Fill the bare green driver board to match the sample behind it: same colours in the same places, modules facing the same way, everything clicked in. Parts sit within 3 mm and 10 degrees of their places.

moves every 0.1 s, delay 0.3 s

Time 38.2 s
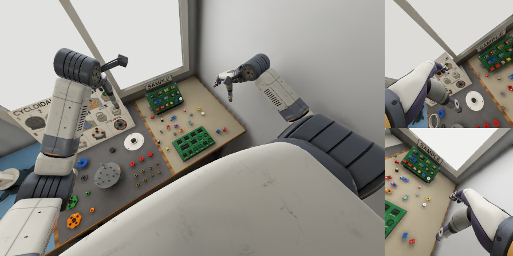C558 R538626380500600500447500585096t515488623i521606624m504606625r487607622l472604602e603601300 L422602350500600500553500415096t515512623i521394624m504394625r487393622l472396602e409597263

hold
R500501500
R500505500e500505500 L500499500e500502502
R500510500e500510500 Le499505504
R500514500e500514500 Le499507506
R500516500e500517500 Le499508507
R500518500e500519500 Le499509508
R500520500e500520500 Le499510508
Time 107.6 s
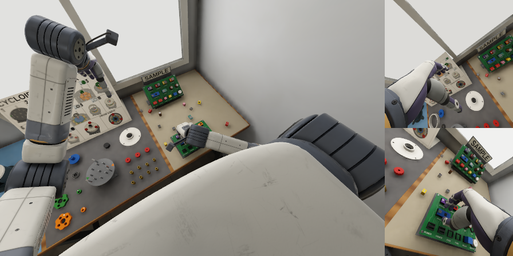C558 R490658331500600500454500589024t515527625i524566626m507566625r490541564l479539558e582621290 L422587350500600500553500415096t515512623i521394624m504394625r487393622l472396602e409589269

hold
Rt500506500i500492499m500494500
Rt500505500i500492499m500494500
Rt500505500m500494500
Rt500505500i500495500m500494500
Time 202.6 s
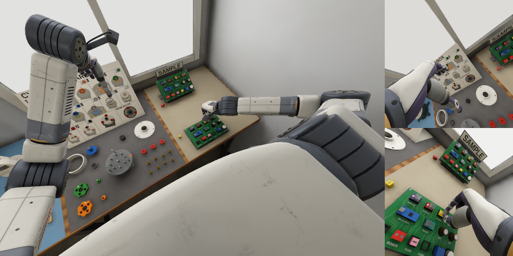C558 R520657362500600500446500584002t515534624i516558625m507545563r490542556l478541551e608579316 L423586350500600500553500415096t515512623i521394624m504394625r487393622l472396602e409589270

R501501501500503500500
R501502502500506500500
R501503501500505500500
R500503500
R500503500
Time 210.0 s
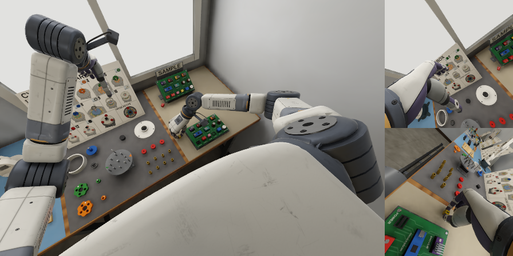C558 R483665340500600500414500449001t515536625i516560625m507543574r490540566l479539560e577594332 L423586350500600500553500415096t515512623i521394624m504394625r487393622l472396602e409589270

R500493500i501489496m500500497r500500497l501501497
R500484500m500500497r500500497
R502474500500502500500m500500497r500500497l500500498
R506469500500506500500e516482504
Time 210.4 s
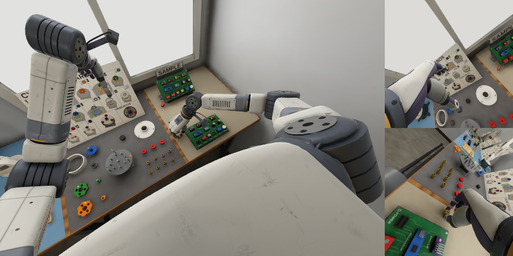C558 R484665340500600500414500449000t515537624i516559625m507543571r490540563l479539557e577594332 L423586350500600500553500415096t515512623i521394624m504394625r487393622l472396602e409589270

R516472501500515500500m500500497r500501497l500500498
R525478502500524500500
R534488502499533500500m500500497l500501498
R538495502500538500500
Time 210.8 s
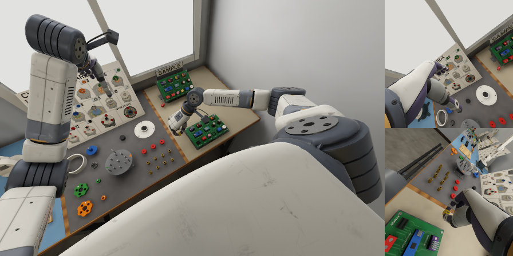C558 R484656340500600500413500452000t515537624i516559625m507543567r490540559l479540554e581590333 L423586350500600500553500415096t515512623i521394624m504394625r487393622l472396602e409589270

R540500502500539500500m500501498r500501499l500501499
R539500502500539501500
R539500503500539501500
R539500502500539500500t502511496m500501499r499501499l500501500
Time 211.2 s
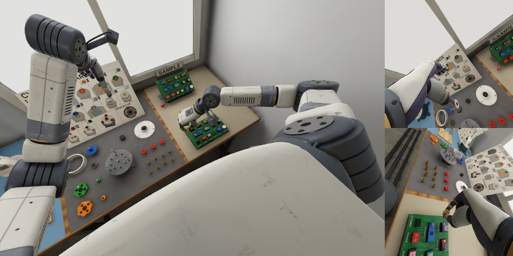C558 R497650341500600500400501491000t515537624i516559625m507544564r490541557l478541551e597580327 L423586350500600500553500415096t515512623i521394624m504394625r487393622l472396602e409589270

R539503502500539500500
R539506503500540500500
R534511503500535500500
R528516503500529500500
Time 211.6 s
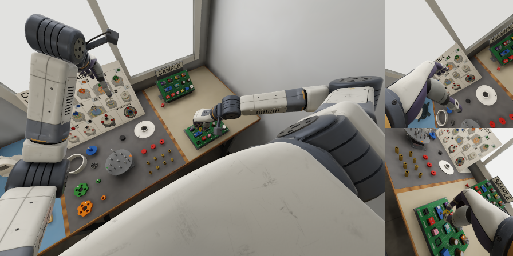C558 R513650341500600500410500543000t515537624i516559625m507545563r490542556l478541551e610570319 L423586350500600500553500415096t515512623i521394624m504394625r487393622l472396602e409589270

R518518503500519500500
R510516501500510499500
R503510500
hold
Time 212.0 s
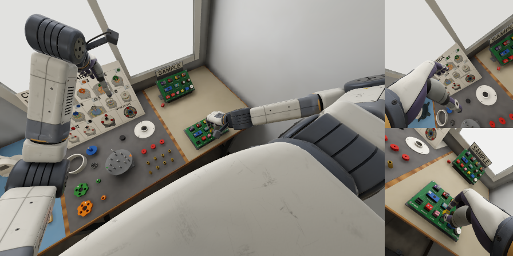C558 R525653342500600500436500577000t516537624i516559625m507545562r490542556l478542551e614566315 L423586350500600500553500415096t515512623i521394624m504394625r487393622l472396602e409589270

hold
R500500500
hold
hold
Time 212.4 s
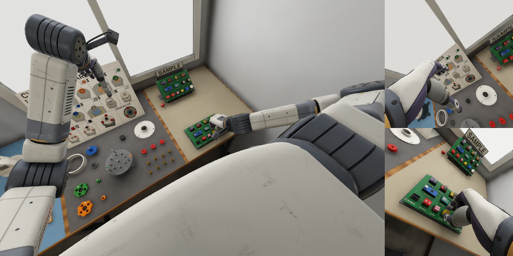C558 R529658342500600500447500585000t516537624i516559625m507545562r490542556l478542551e614569313 L423586350500600500553500415096t515512623i521394624m504394625r487393622l472396602e409589270

R501502500
R501503501
R501504500500501500500
R500503500
R500503500
R500503500
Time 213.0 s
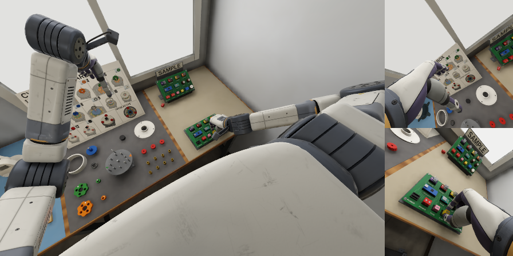C558 R529659343500600500447500585000t516537624i516559625m507545562r490542556l478542551e614569313 L423586350500600500553500415096t515512623i521394624m504394625r487393622l472396602e409589270

R500503500
R501503500
hold
hold
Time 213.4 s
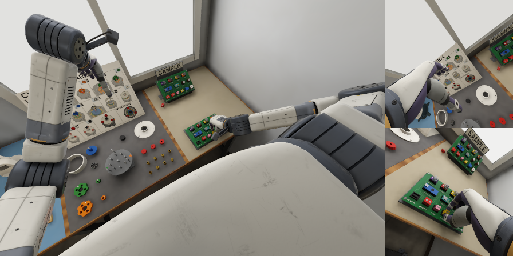C558 R529660343500600500447500585000t516537624i516559625m507545562r490542556l478542551e614570313 L423586350500600500553500415096t515512623i521394624m504394625r487393622l472396602e409589270

R500502500
R500505500t502519493i503482493m500500501r500501500
R500508500t503527488i505475488
R500510500i505475488
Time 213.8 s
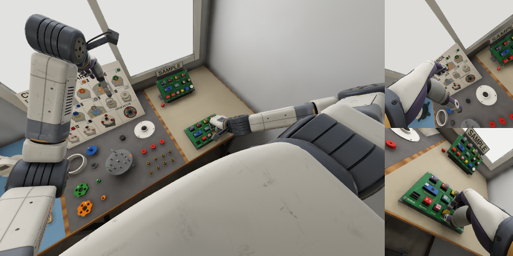C558 R529661343500600500447500585000t516537624i516559625m507545562r490542556l478542551e614571313 L423586350500600500553500415096t515512623i521394624m504394625r487393622l472396602e409589270

R500512501500500500500t504527488
R500513501
Rt504527488
hold
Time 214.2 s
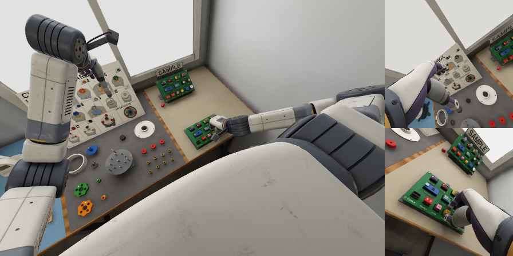C558 R529662343500600501447500585000t515537624i516558624m507545563r490543556l478542551e614572313 L423586350500600500553500415096t515512623i521394624m504394625r487393622l472396602e409589270

R501507500
R501503500
R501500500
R500497500
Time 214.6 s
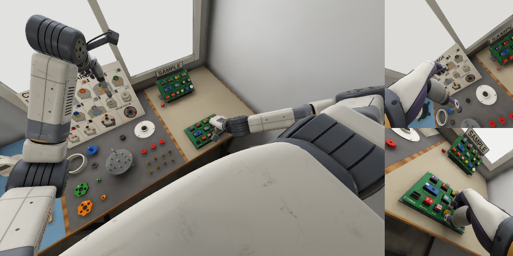C558 R529662344500600501447499585000t515537624i516557624m507545563r490543556l478542551e614573313 L423586350500600500553500415096t515512623i521394624m504394625r487393622l472396602e409589271

hold
R500498500
hold
hold
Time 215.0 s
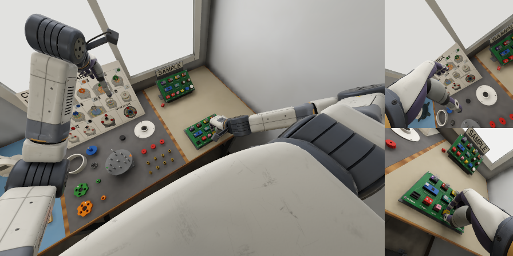C558 R529661343500600500447500585000t515537624i516558624m507545563r490543556l478542551e614571312 L423586350500600500553500415096t515512623i521394624m504394625r487393622l472396602e409589270

R500499500t502525489i504477489m500500499
Rt501517494i503484494
Rt500506498i500494498m499500500
Rt500499500i499501500m500500501
R500500500t500497500i499503500
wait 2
R500499500i500499500
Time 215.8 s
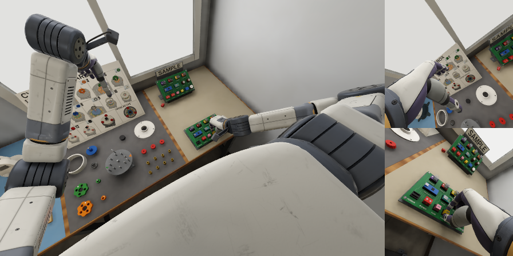C558 R529661343500600500447500585001t516536624i516559625m506545563r490543556l478542551e614571312 L423586350500600500553500415096t515512623i521394624m504394625r487393622l472396602e409589270

R500495499t500498500i500499500m500499505r500499502l501498503
R499489500t500497500i500501500m499500504r500498506l500499503
R497482502500499499500m499499506l501498505
R491476506501498499500t500496500i500504500m500499505r500499504
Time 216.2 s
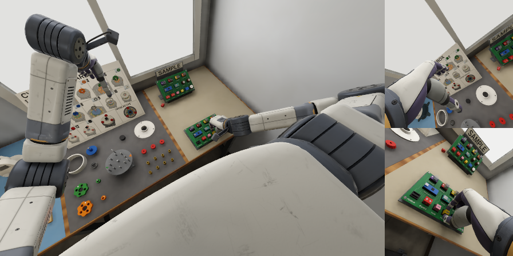C558 R529661343500600500447500585004t516534624i516561625m507545563r490543556l478542551e614571312 L423586350500600500553500415096t515512623i521394624m504394625r487393622l472396602e409589270

R478478513502495497500i499504500r500499503l501499504
R464483521504492494500m500499503r500499503l500499502
R451491528505489492500m499500502r500500502l500500502e468551513
R445497531507487492500m499500502r500500502e456552518
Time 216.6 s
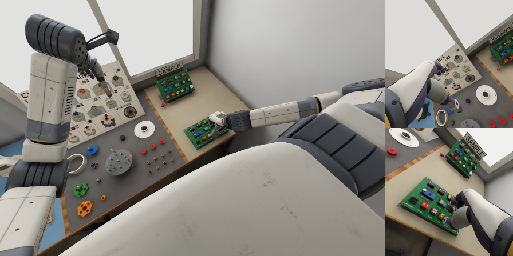C558 R527653344501600501446500584009t515530624i516564625m507544571r490541563l479539556e614567314 L423586350500600500553500415096t515512623i521394624m504394625r487393622l472396602e409589270

R441500534508486492500l500500501
R441501534508486492500
R441500534509486492500
R441500534510486492500
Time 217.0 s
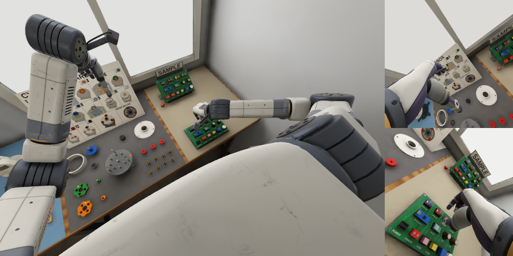C558 R508650356511599510433500575011t515528624i515566625m506543574r490540565l478539559e603584319 L423586350500600500553500415096t515512623i521394624m504394625r487393622l472396602e409589270

R441500533510486493500
R442501533510486494500
R443504533510486494500e444503517
R445507532510486495500e446500514
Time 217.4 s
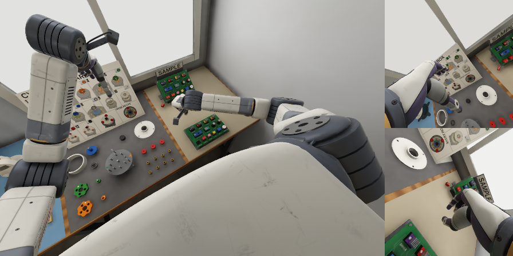C558 R485650370519595524420500560011t515528624i515566625m506543574r490540566l478539559e580598327 L423586350500600500553500415096t515512623i521394624m504394625r487393622l472396602e409589270

R454513528509488496500e454500507
R464518522508491498500e463502501
R479518513505495499500
R491515506
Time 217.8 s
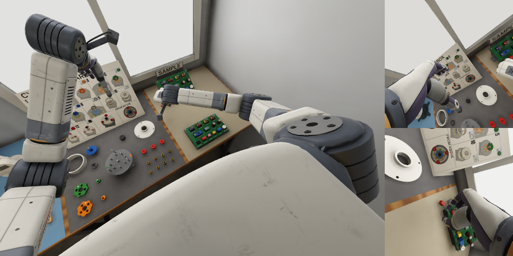C558 R465651382521590538411501546011t515528624i515566625m506543574r490540566l478539559e557600334 L423586350500600500553500415096t515512623i521394624m504394625r487393622l472396602e409589270

R499509502501499501500
hold
hold
R500500500
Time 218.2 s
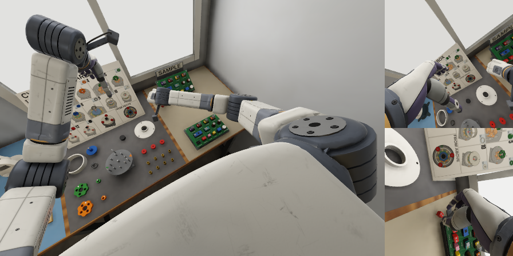C558 R454658389519587546408501538011t515528624i515566625m506543574r490540566l478539559e545601334 L423586350500600500553500415096t515512623i521394624m504394625r487393622l472396602e409589270

hold
R501504502500499500500
R503511506500497500500
R504516508500496500500
R503515508
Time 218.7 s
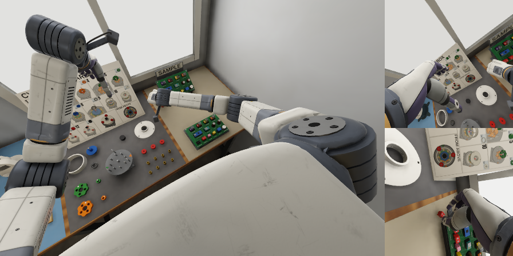C558 R454658389519587546407500538011t515528624i515566625m506543574r490540566l478539559e545601334 L423586350500600500553500415096t515512623i521394624m504394625r487393622l472396602e409589270

R502510506500499500500
R501506503
hold
R500501500
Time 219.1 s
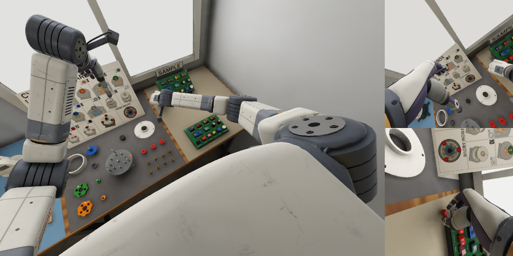C558 R455664391517587547406500534011t515528624i515566625m506543574r490540566l478539559e545601333 L423586350500600500553500415096t515512623i521394624m504394625r487393622l472396602e409589270

hold
Rt500504501i500497501
hold
Rt500504500i501496500
Rt500506500i501493500
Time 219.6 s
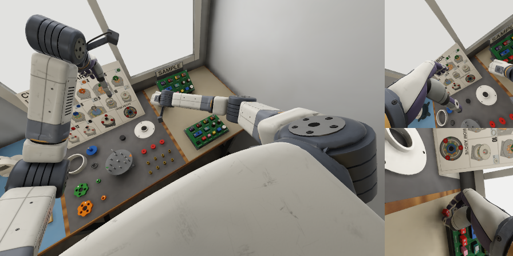C558 R455665392517587547406500534011t515528624i515566625m506543574r490540566l478539559e545602333 L423586350500600500553500415096t515512623i521394624m504394625r487393622l472396602e409589270

hold
Rt499505500i500494500
Rt500504498i500495498
Rt501509496i501491496m500500498r500501498l501501498
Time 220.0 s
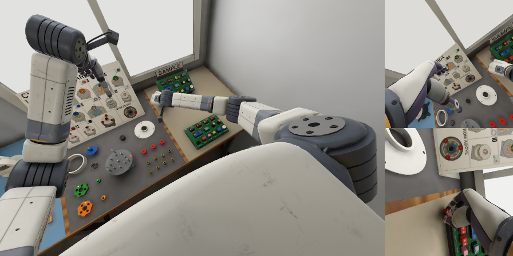C558 R455665392517587547406500534003t515534625i516561626m506543574r490540566l478539559e545602333 L423586350500600500553500415096t515512623i521394624m504394625r487393622l472396602e409589270

Rt502514495i502487495m501500497r500500497
Rr500500497l501501497
R499497499m500500497r500500497
R498493496m500500497r500500497l500500498
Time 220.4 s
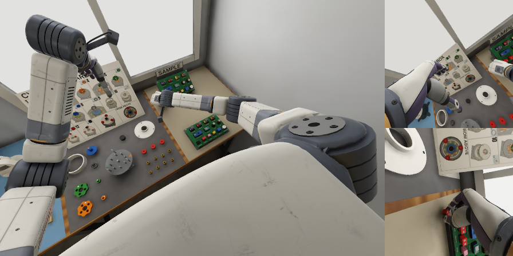C558 R455665392517587547406500534002t515534624i516559625m506543573r490540565l479539558e545602333 L423586350500600500553500415096t515512623i521394624m504394625r487393622l472396602e409589270

R498490496m500500497r500500497l500500498
R499491497
R501491497m500500497r500501497l500501498
R503490495
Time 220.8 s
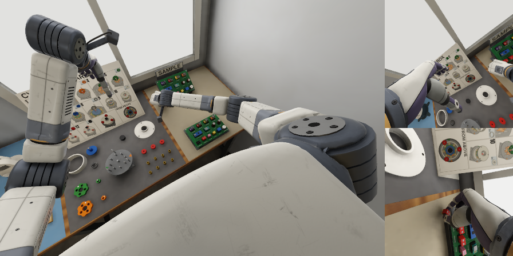C558 R455664391517587547406500534001t515535624i516559626m506544570r490540562l479540556e545601333 L423586350500600500553500415096t515512623i521394624m504394625r487393622l472396602e409589270

R510490486
R519494474m500500497r500501498l500501498
R525502466
R525510465
